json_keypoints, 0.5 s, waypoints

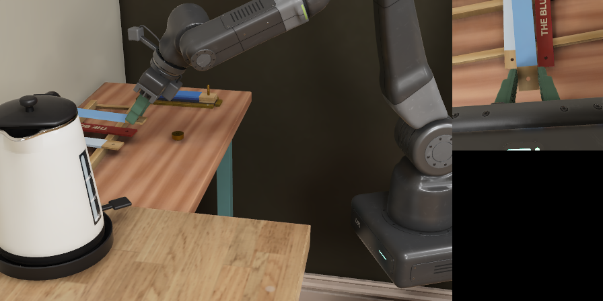R 637 -166 81, 49 -27 -83, -48 -88 0, 30. Camera 743 1129 620, -20 -88 -44, -97 23 -2
{"arm": {"points": [578.2, -133.8, 180.9, 649.2, -143.8, 81.5, 625.3, -187.4, 81.3]}}

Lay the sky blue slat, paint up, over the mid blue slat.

{"arm": {"points": [439.4, -280.4, 178.6, 511.6, -295.1, 81.8, 493.7, -330.5, 82.0]}}
